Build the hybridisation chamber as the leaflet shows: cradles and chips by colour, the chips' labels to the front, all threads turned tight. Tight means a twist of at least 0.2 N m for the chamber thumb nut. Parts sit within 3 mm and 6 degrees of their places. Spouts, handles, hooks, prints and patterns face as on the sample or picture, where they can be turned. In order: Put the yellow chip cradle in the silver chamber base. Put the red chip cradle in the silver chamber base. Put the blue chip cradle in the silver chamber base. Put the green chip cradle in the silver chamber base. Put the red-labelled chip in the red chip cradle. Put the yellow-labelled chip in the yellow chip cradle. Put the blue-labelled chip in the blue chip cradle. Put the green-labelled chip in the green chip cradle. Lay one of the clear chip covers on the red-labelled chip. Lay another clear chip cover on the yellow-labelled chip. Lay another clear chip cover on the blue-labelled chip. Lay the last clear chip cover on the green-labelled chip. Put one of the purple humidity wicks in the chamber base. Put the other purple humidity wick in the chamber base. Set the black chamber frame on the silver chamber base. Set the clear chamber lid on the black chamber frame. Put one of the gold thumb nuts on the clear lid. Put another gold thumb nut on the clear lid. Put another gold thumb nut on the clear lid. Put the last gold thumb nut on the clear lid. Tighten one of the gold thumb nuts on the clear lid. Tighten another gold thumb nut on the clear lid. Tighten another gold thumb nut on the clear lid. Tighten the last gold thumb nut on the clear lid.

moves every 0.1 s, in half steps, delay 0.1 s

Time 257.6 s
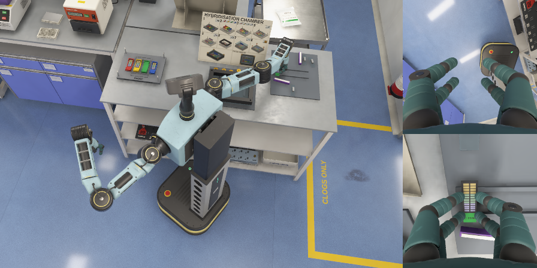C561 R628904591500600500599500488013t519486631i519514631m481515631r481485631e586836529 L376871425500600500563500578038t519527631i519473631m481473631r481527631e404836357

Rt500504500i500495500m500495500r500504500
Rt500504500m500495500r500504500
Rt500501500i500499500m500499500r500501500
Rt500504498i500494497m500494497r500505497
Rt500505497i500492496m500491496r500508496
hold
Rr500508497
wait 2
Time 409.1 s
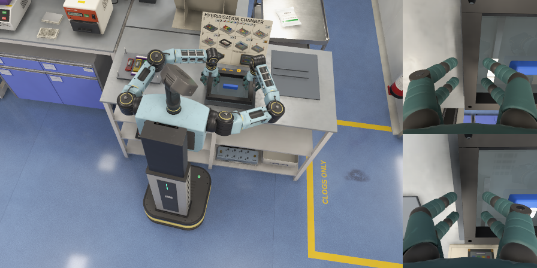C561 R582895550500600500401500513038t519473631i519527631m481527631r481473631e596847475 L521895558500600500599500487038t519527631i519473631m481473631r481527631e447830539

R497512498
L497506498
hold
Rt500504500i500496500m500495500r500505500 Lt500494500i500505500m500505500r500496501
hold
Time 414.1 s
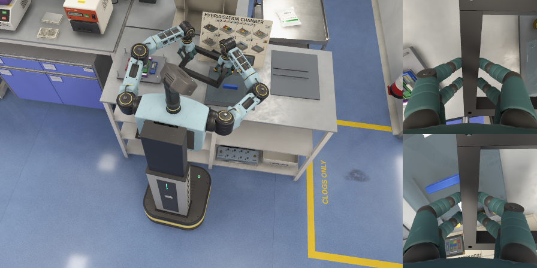C561 R541882566500600500411500546018t519483630i519517630m481517630r481483631e579846501 L487881594500600499589500454018t519517631i519484631m481484631r481518631e428826544

hold
hold
hold
B500503503
L498496496 B501513513
B502527527
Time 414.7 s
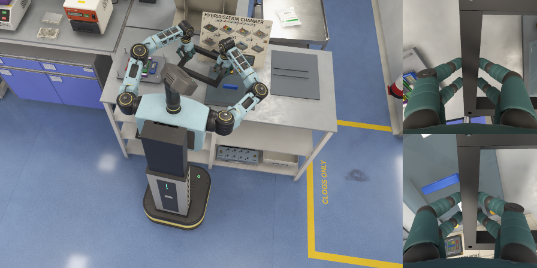C561 R539882567499600500411499546018t519483630i519517630m481517630r481483631e577846502 L485882595499600500589500454018t519517631i519484631m481484631r481518631e426826544

B502540540
B502551550
B502557556
R498494496501500498500 B502559557
B502557556
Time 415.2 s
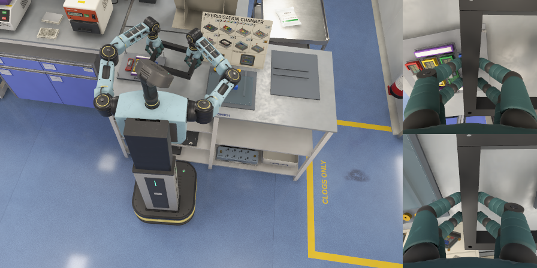C561 R491882583500600500404500529018t519483630i519517630m481517630r481483631e545846524 L432882601500600499595500470018t519517631i519484631m481484631r481518631e389826541

B502551551
B501542543
R505498496 B501531531
B501517517
hold
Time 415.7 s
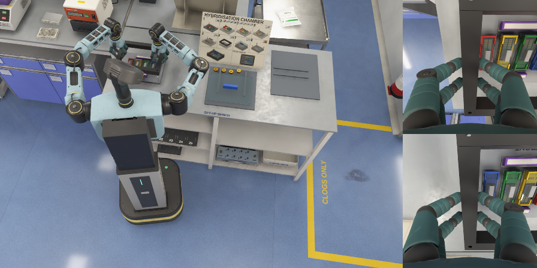C561 R445881589501600500401501514018t519483630i519517630m481517630r481483631e505846541 L385882597501600500599499486018t519517631i519484631m481484631r481518631e349826531

hold
hold
hold
hold
hold
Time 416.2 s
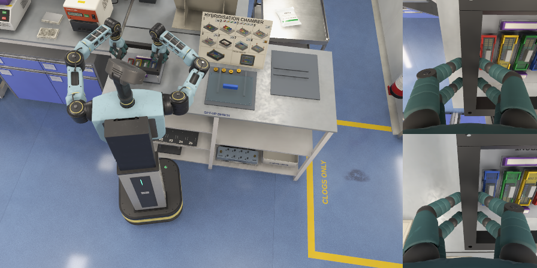C561 R447882589500600500401500513018t519483630i519517630m481517630r481483631e504846541 L386882598500600500599500486018t519517631i519484631m481484631r481518631e347826530

hold
hold
R501504498 L501504498
R499512502 L499512502
R497518500 L499518502
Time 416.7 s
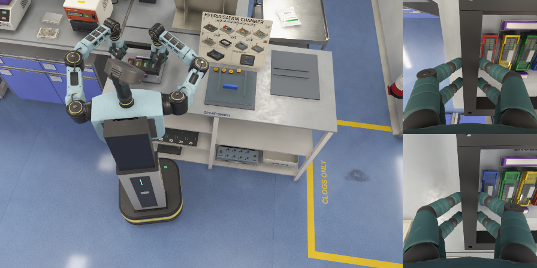C561 R446882589500600500401500513018t519483630i519517630m481517630r481483631e503846541 L386882598500600500599500486018t519517631i519484631m481484631r481518631e347826530

R498518499 L498518499
L500510497
R500504497t500517493i500473486
hold
hold
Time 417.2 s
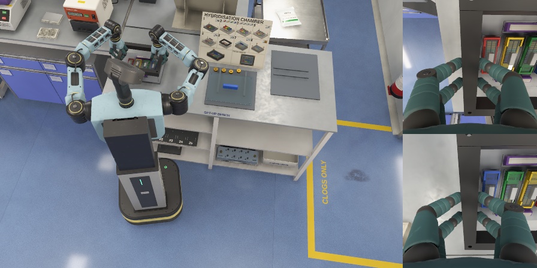C561 R446886590500600500401500514018t519483630i519517630m481517630r481483631e504847541 L386885598500600500599500486018t519517631i519484631m481484631r481518631e348828531

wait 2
R498498496501500498500 L499502494501500498500
R498500496 L499506494
R498504496 L498508496
R498508496501500498500 L500510497501500498500
R500510497 L500510497
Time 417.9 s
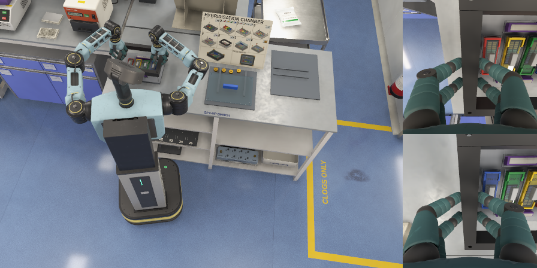C561 R446887590500600500401500514018t519483630i519517630m481517630r481483631e503848541 L385887598501600500599499486018t519517631i519484631m481484631r481518631e347828531

R500510497 L501510496
R500510497 L499510494
R500510497 L499510494
R500510497 L498510496t500481492i500529484r500473487
R500510497 L500510497
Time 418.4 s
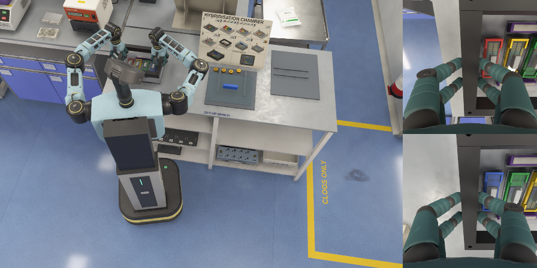C561 R446890590501600500401501514018t519483630i519517630m481517630r481483631e504849541 L385890598501600500599499486018t519517631i519484631m481484631r481518631e347830531

R500510497 L500510497
R500510497 L501510496
R498510496 L499510494
R498510496 L499510494
R498510496 L498510496
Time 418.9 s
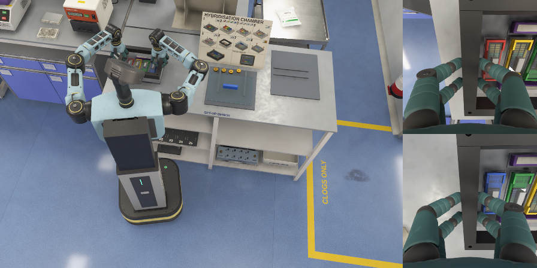C561 R446893590501600500401501514018t519483630i519517630m481517630r481483631e504850541 L385893598501600500599499486017t519517631i519484631m481484631r481518631e347831531

R500510497 L500508497
R500510497 L500508497
R500510497 L501510496
R500510497 L501510496
R500510497 L499510494
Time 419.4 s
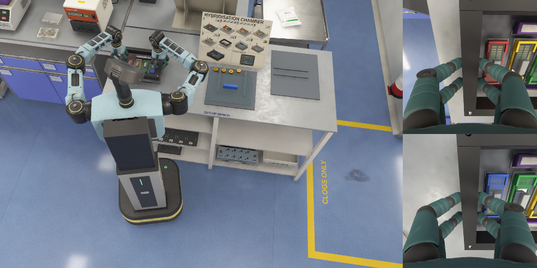C561 R446895590501600500401501514018t519483630i519517630m481517630r481483631e504851540 L385896598501600500599499486017t519517631i519484631m481484631r481518631e347832531

R498510496 L498510496
R498510496 L498510496
R498510496 L500510497
R500510497 L500510497
R500510497 L501510496
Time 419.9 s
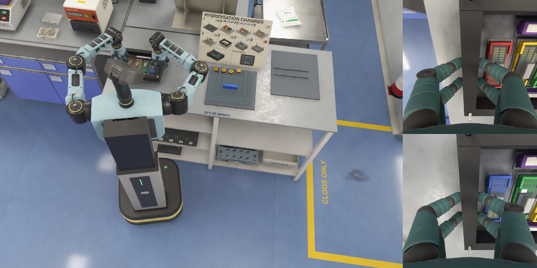C561 R446898590501600500401501514018t519483630i519517630m481517630r481483631e504852540 L385899598501600500599499486017t519517631i519484631m481484631r481518631e347834531

R500508497 L501508496
R500504497 L499504494
hold
R500496497 L498496496
hold
hold
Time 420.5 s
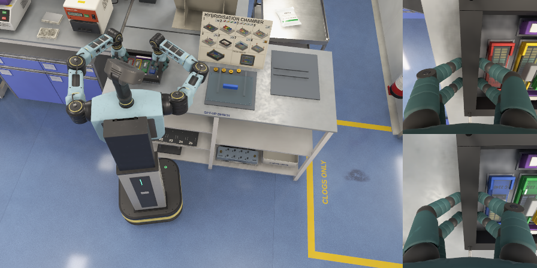C561 R446900590501600500401501514018t519483630i519517630m481517630r481483631e504853540 L386900598501600500599499486017t519517631i519484631m481484631r481518631e347835531

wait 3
R498498496t500511496i500481492m500482492r500518492 L498498496t500487495i500520490m500519492r500482492
Rt500503500i500495499m500496499r500504499 Lt500497499i500505498m500505498r500496498
Rt500498500i500502500m500502500r500498500 Lt500502500i500498500m500498500r500502500
Rt500497500i500504500m500504500r500497500 Lt500503500i500496500m500496500r500503500
R500498497t500497500i500504500r500497500 Lt500505500i500494500m500495500r500505500
Rt500498500 Li500494500m500495500r500505500
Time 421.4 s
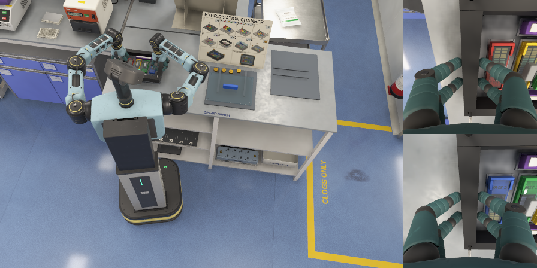C561 R446900589501600501401501514025t519479631i519520631m481520631r481479631e504853540 L385900598501600500599499486025t519521631i519480631m481480631r481521631e347835531

Ri500502500m500502500r500498500 Li500497500r500502500
Rt500498500i500502500m500502500r500498500 Lm500498500
Rm500502500
hold
Ri500501500 L500498497
hold
Rm500501500
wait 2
R498482499 L500480497
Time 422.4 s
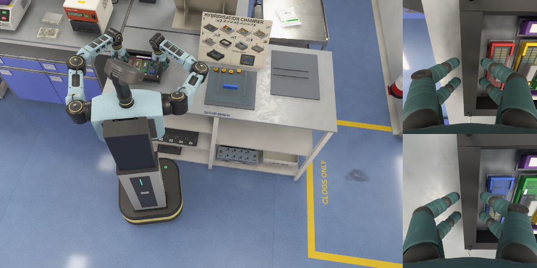C561 R446900590501600501401501514030t519477631i519523631m481523631r481477631e504853540 L385900598501600500599499486031t519524631i519477631m481476631r481524631e347835531

R500464500i500499500m500499500r500502500 L498460496t500495500i500504500m500504500r500496500
R502434497500494500500r500501500 L496428492t500495498i500507498m500507498r500493498
R510416493500484500500r500499500 L488408486t500496500i500504500m500504500r500496500
R542418481500474500500r500499500 L466408459t500494498i500509497m500509497r500491497
R577434471500466500500e565468474 L439424431t500501501i500499501m500499501r500501501
